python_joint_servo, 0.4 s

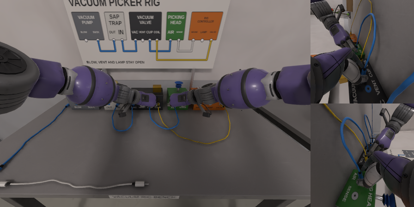R joints 145 27 -139 71 22 14 29, 749 -108 52, 77 0 -64, -1 100 0, 17, tips 16 25 124, 16 70 125, 7 44 67, -10 41 60. L joints 145 16 -141 70 41 9 18, 749 34 52, 77 0 -64, 0 100 0, 17, tips 16 -26 124, 16 -71 125, 6 -45 67, -11 -41 60. Torso joints 277. Base. Head 0 31. Camera 215 0 382, 86 0 -52, 0 -100 0
right.servo_j([2.524, 0.463, -2.423, 1.245, 0.391, 0.248, 0.501])
right.gripper.move(0.017)
right.move_thumb(0.016, 0.025, 0.124)
right.move_index(0.016, 0.070, 0.125)
right.move_middle(0.007, 0.044, 0.067)
right.move_ring(-0.010, 0.041, 0.060)
left.servo_j([2.537, 0.280, -2.464, 1.229, 0.723, 0.160, 0.321])
left.gripper.move(0.017)
left.move_thumb(0.016, -0.026, 0.124)
left.move_index(0.016, -0.071, 0.125)
left.move_middle(0.006, -0.045, 0.067)
left.move_ring(-0.011, -0.041, 0.060)
torso.move(0.277)
base.move(0.000, 0.000, 0.000)
head.move(0.001, 0.541)

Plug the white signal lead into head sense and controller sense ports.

right.servo_j([2.579, 0.474, -2.446, 1.303, 0.397, 0.217, 0.526])
right.gripper.move(0.019)
right.move_thumb(0.016, 0.023, 0.124)
right.move_index(0.015, 0.069, 0.125)
right.move_middle(0.006, 0.044, 0.073)
right.move_ring(-0.010, 0.040, 0.065)
left.servo_j([2.585, 0.293, -2.472, 1.281, 0.729, 0.139, 0.336])
left.gripper.move(0.018)
left.move_thumb(0.016, -0.024, 0.124)
left.move_index(0.015, -0.070, 0.125)
left.move_middle(0.006, -0.044, 0.074)
left.move_ring(-0.010, -0.040, 0.065)
